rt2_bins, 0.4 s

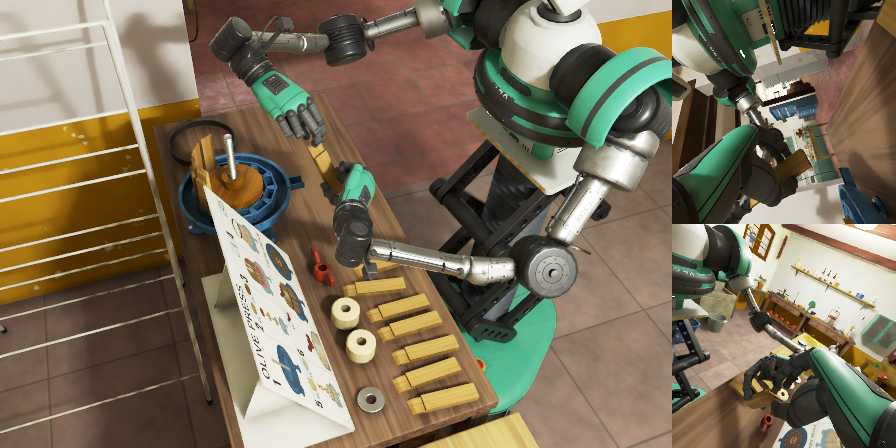R 483 -94 274, -27 28 -92, -17 93 33, 23, tips 15 28 125, 24 66 126, 7 65 126, -10 40 66, -22 39 60. L 451 -57 179, 16 -93 -33, 95 23 -19, 24, tips 15 -26 124, 23 -65 125, 7 -65 125, -10 -43 56, -22 -41 51. Base. Camera 877 710 1018, -33 -59 -74, -88 47 2

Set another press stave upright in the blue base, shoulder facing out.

0 122 134 105 130 129 130 198 128 130 128 128 126 128 128 127 128 128 128 128 128 128 128 128 128 128 128 128 128 230 128 128 128 128 128 128 128 128 128 128 128 128 128 128 128 128 128 128
